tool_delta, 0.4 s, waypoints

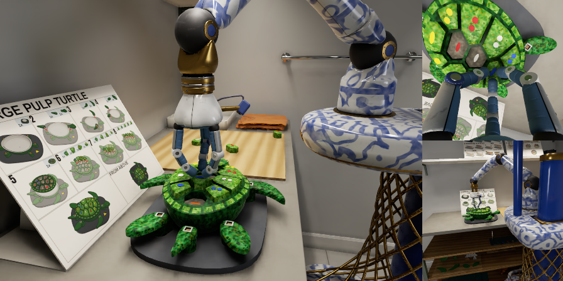R -24 216 518, 0 100 1, -23 1 -97, 14, tips 0 -15 146, 14 8 146, -12 7 147. Base. Camera 1149, 0 29 96, 100 1 0

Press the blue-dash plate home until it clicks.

R500500510500500500486t500506500i494496500m508495499
